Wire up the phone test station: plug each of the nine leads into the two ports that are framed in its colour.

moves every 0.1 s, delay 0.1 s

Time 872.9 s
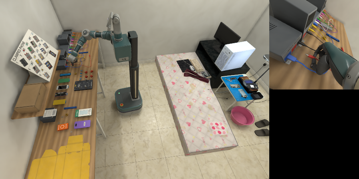C553 R301821592478598499488498599000t517536606i519555608m507545562r490544554l477543550e363734621

R497499499499500500500
R491499499498500499500m500500501r500500501l501499501
R486499498498500498500
R484500497498501498500
R484500496498501498500
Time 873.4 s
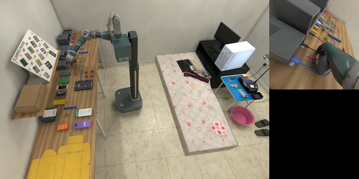C553 R296821592480598497488501599000t517536606i519555608m507545563r490543555l478542551e363736617

R486499497498501499500
R489499498
R494499499499500500500
R498499499
hold
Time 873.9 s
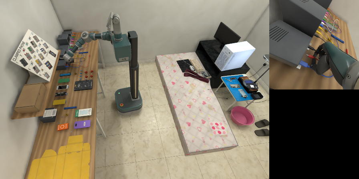C553 R291821591482598494489504599000t517536606i519555608m507545563r490543555l478542551e362737614

hold
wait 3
R499499500
R498499500
R497499499
R496499499t502515492i503485491
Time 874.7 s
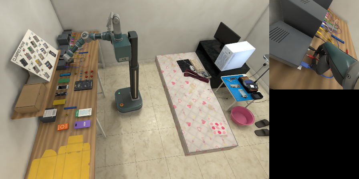C553 R289821591482598494489504599000t517536606i519555608m507545563r490543555l478542551e362738613

R496499499t503518489i504483488
R497500500500501500500t503521487i504481486
R498500500t503523484i505479483
Rt504525482i506477481
Rt505527479i506475478
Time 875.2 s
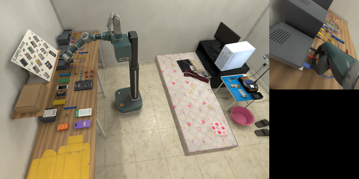C553 R288821591482598495490503599000t517537606i519555608m507545563r490543555l478542551e362738611

Rt505527480
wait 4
R499500500504500501500
R499499499508500501500
R498499499508500501500
R497498499506500501500
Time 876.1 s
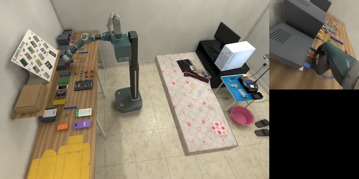C553 R288821591481598502490496599000t517537606i519555608m507545563r490543555l478542551e362739607

R497498499
R497498499
hold
hold
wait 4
R496499499500501500500
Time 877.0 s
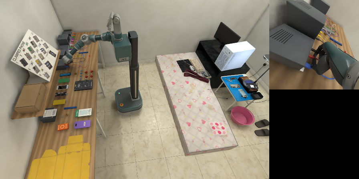C553 R287821591481598505490493599000t517537606i519555608m507545563r490543555l478542551e362740605

R493499498500502500500
R491499498500502500500
R491499498500502501500
R492499498
hold
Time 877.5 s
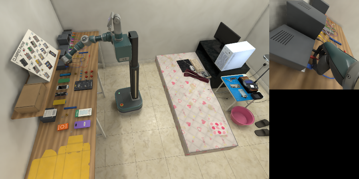C553 R286821590481598506494492600000t514538606i519555608m507545563r490543555l478542551e362742600

hold
hold
hold
hold
hold
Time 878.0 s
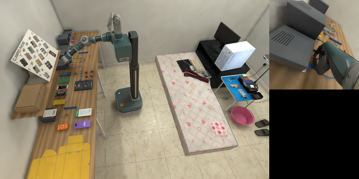C553 R286821590481598507494492600000t514538606i519555608m507545563r490543555l478542551e362742600

R494499499
R493499499
R493499499
hold
hold
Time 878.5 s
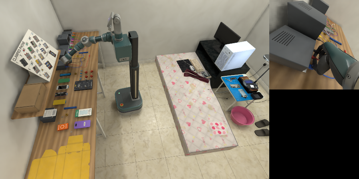C553 R285821590481598507494492600000t514538606i519555608m507545563r490543555l478542551e362743599

R496499499t504515491i503485490
R499499499t500501500i500499500
R500499499t500499500i500501500
R501499500t500498500i500501500
Rt501498499i500502499
Rt501497500i500503500
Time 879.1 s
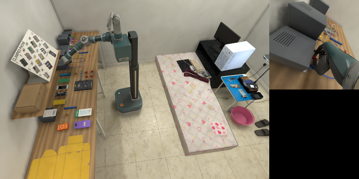C553 R285820590480598506493492599000t513536606i518557609m507545563r490543555l478542551e361741601

Rt502495501i499506500m500499504r500498504l500499503
Rt503495501i499506499m500498507
R503500500t504495501i499507499m500498507r500498506l501498506
R504498500499500499500t504494501i499508500m500500506
R506495501498500499500t503494501i499507501m500500505r500500504l500500503
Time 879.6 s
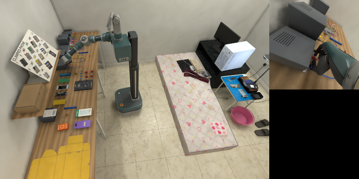C553 R285820590480598506493492599008t517530606i518562606m507543570r490541561l478540555e361741602

R512491504497500499500r500500502l500500502
R520487508497500500500t499501500i500499500r500500502
R531486515497500500500t498504500i500497500r500500502l501499502
R539487522e507478548
R544490529499501499500i500498501r500499501
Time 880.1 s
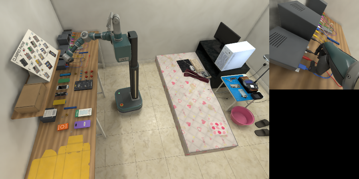C553 R295815595481598501493497600012t518528606i517566607m507543574r490541565l479539559e363732620

R546492534499502499500i500498500r500499501
R543495536500507499500t500499499
R538497535500513500500t501503498i501495498m500500499r500500499l500501499
R531498528501521500500t501500500i500499500m499500501r499500500l500501500
R526499523501527500500t501504499i501496498m500500499r500500499l500500499
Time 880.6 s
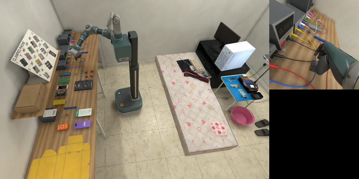C553 R317812613481598504510498599007t518531605i518562607m507543573r490540565l479539559e371727640

R523500519501532500500t500499501i500502501m500500501r500500501l500500501
R521501519500534500500
R521500518500535500500
R521500518501535500500
R520500517501535500500e504503506
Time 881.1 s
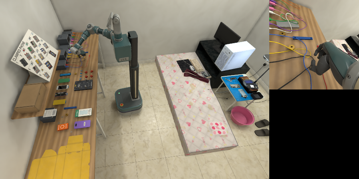C553 R327812622484598514559498581008t518530606i518563608m507543574r490540566l478539560e373731644

R519501517501535501500
R519504517501535501500
R519507517501534500500
R516509515500530500500
R514509512500525500500
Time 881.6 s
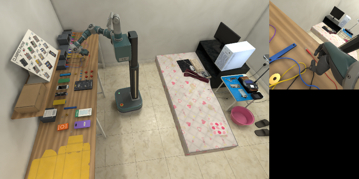C553 R337815631494597523595498532009t518530606i518563608m507543574r490540566l478539560e377734649

R511508509500517500500
R508505506501510500500
R505503503500505500500
hold
hold
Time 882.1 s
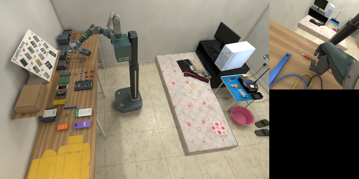C553 R341818635500597524600498510009t518530606i518563608m507543574r490540566l478539560e379735651

hold
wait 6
R503504502501503501500
R505510505501505501500
R506516508500507500500
R505519508500507500500
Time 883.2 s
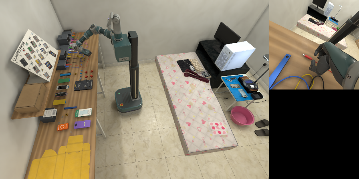C553 R342821636500597524600499506009t518530606i518563608m507543574r490540566l478539560e379737652

R504518505
R502514502
R501508500
R501505499
R502502499
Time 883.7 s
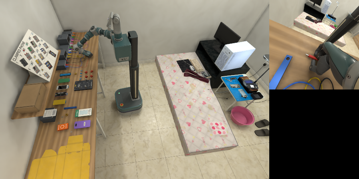C553 R343828639501597525600498500009t518530606i518563608m507543574r490540566l478539560e379740651

hold
Rt499500501
Rt499502501i500498501
Rt499505500i500496500
Ri500495500
Ri500495500
Ri500495500
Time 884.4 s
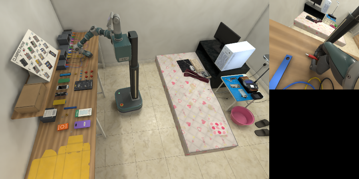C553 R343828639501597524600499500003t518534606i518559607m507543574r490540566l478539560e379740651

Rt500502501
Rt500500499i500498499
Rt501506496i501494496m500500497r500500497l501500498
Rt501512493i502489492
Rt502513493i503488493m500500497r500500497l501500497
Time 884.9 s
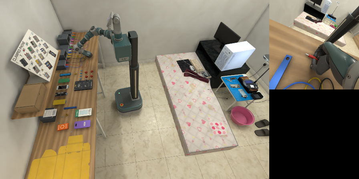C553 R343828639501597524600499500000t518536604i519556606m507543572r490540564l479539558e379740651

Rt502513494i503487494m500500497r500500497l501500497
Rm500500497r500500497
Rm500500497r500500497l500500498
Rm500500497r500500497l500500498
hold
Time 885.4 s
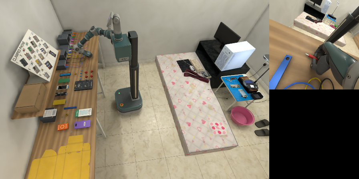C553 R343828639501597524600498500000t518536605i519555607m507543568r490540560l479539554e379740651

Rt502516491i503485491m500500497r500501498l500501498
R501498500t503524483i505478483m500500497
R500494500t504525482i506477482r500501498
R500486499500499500500t503525483i505477483m500501498l500501499
R499479497500497500500t502521487i504480486m500501498r499501498l500501498
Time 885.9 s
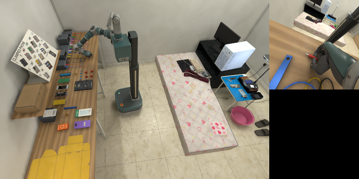C553 R343826639501597524600498501000t518537605i519555607m507544564r491541557l479541552e379739651

R496475496500491500500t502517491i504484490m500501498r499501498
R491475494500484500500t502513493i503487492m500501498l500501498
R486478491500476500500t502512493r500501499
R482482488500470500500m500501500r500502500l500501500
R480486486501466500500e490489487
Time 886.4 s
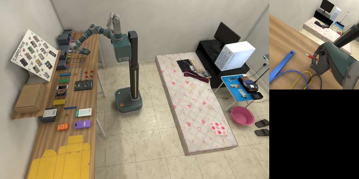C553 R335814635493597522592498538000t518536606i519555608m507546561r490543555l478542550e378734650

R479489485501464500500e490490487
R479493484500463500500e491492488
R479497483500463500500e494494491
R478499481500464500500e493494489
R478502480500464500500t502514492i503486491m500499501l500499500
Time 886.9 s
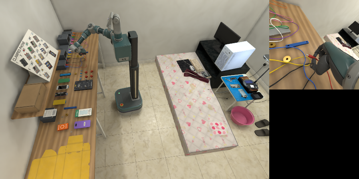C553 R324812627483597515556497583000t518536606i519555608m507546562r490543556l478543550e373729645

R478502481500464500500
R478504482500464500500t502517490i503484489
R474506483500467501500t503520488i504482487
R470509483500472501500t503522485i504479484
R468512485500479500500t504524483i505477482
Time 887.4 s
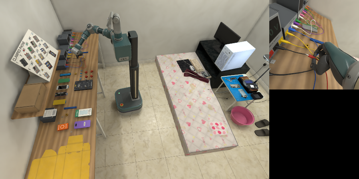C553 R310816618479598503500497600000t518537605i519555608m507545563r490543556l477542550e371729641

R469513488500486500500t504526481i506476480
R475512491499493501500
R482509494
R491504496
Rt503523485i505478483m500501499
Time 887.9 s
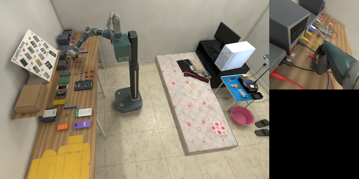C553 R298821613479598499487498599000t518537605i519555608m507545563r490543556l477542550e368733633

R501499500t502519488i504481487m500501498r500501498l500501499
Rt502515491i503485490
Rt502512493i503487492r500500499
Rm500500501
hold
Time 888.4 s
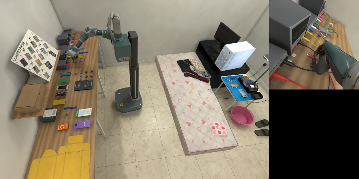C553 R298821614478598499487498599000t518536606i519555608m507546561r490544554l477543549e368733633

Rr500500501l501499501
hold
hold
R497499499503500500500
R492499498506500500500
R487499496508500499500
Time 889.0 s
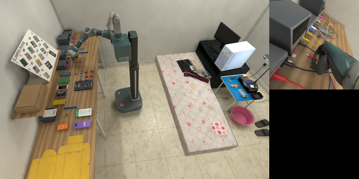C553 R296821614479598503487495599000t518536606i519555608m507546562r490544555l478542550e367733631

R484499496509500499500
R484499496509500499500
R487499497507500500500
R491498498504500500500
R494498499
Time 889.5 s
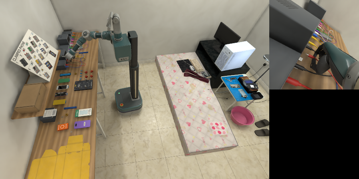C553 R288821613481597515487482598000t518536606i519555608m507546562r490544555l478542550e363737619

hold
hold
hold
R501499499
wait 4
R500499499
R499499499
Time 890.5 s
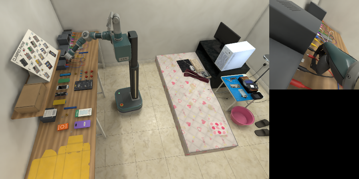C553 R288821613480597515487482598000t518536606i519555608m507546562r490544555l478542550e363738617

R498500498
R497500498
R497499498
R498498499500501500500
R499498499t501514492i503486490m500499501
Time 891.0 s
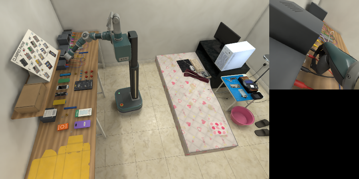C553 R286821612481597515488482598000t518536606i519555608m507546562r490544555l478542550e363739615

Rt502517490i504484488
Rt503519488i505481485
Rt503522486i505479483
Rt504525482i506476479
Rt504526481i506476478
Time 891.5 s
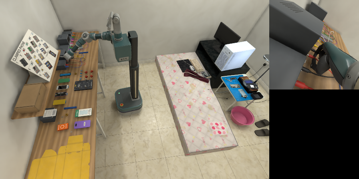C553 R286821612481597515488482598000t518537606i519555608m507545563r490544555l478542550e363739615

hold
hold
R498498499500501501500
R496498498500502501500
R494498498500502500500
R494498498500503500500
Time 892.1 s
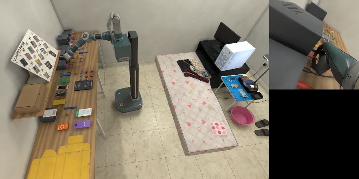C553 R284821612481597516490482598000t517537606i519555608m507545563r490544555l478542550e363740612

R493498498
R493498498500503501500
R492498498
R493498498500502500500
hold
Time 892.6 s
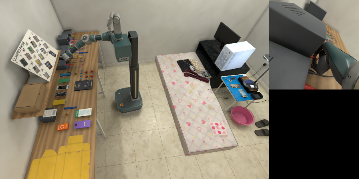C553 R283821612482597516494482598000t515537605i519556608m507545563r490544555l478542550e362743607

hold
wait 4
R497498499t503514492i503486491
R499498499t501500500i500499500
R500499499t500499500i500501500
R501499499t501498500i500501500
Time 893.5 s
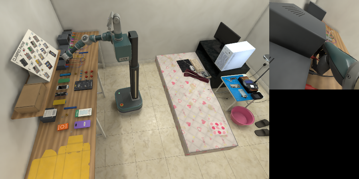C553 R282821612481597516495482598000t514536605i518557609m507545563r490544555l478542550e362743607

R502500500t501498500i500501500
R503499500t500497500i500502500
Rt500496500i500503499
Rt500498500i500503499
Ri500503500
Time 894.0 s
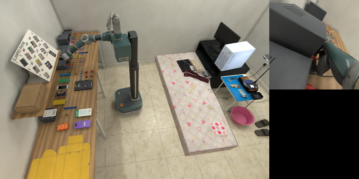C553 R282821611481597516494482598005t515533605i519560607m507545563r490544555l478542550e362742608

Ri499503501
R502498500499500500500t501497501i499507501m500499505r500498504l501498502
R503496500497500500500t502496501m500498507l501498505
R506493501494500501500t503495501i499507500m499499509r500498507l500499504
R510490501492499502500i499503500r500499503l500499506
R517487502492498504500i499500500m500501504r500500502
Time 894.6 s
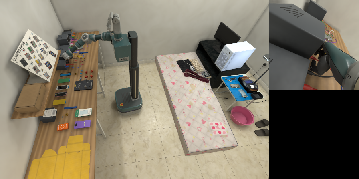C553 R284819612481597511495488599012t517529606i517567608m506543571r490541561l478540555e363738616

R525485502494497507500i500498500r500500502l501499504
R530486502497496509500t499500500l501500502
R530489502500496509500m500500501r500500502
R525493501501497508500r500500502
R518495501501498506500t500501500e505492513
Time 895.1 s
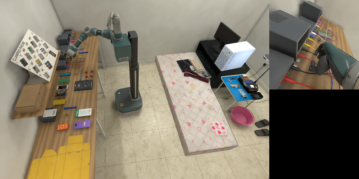C553 R296813613467594503489493599013t517528606i517566608m507544574r490541564l479539559e368729635

R511497500501499504500e504495508
Rr500499501e501498502
hold
R501499499
hold
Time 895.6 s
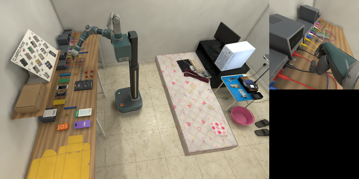C553 R299812613462593504488491599012t517528606i517566608m506544574r490540566l479539559e369728636

hold
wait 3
R500500492501499500500t500501500i500499500
R499501483502499501500t501504498i501496498m500500498r500500498l500500499
R497501470504499502500t500501500i500499500m499500500r499500500l500500501
R495502460505500502500t500503499i500497499m500500499r500500499l500500499
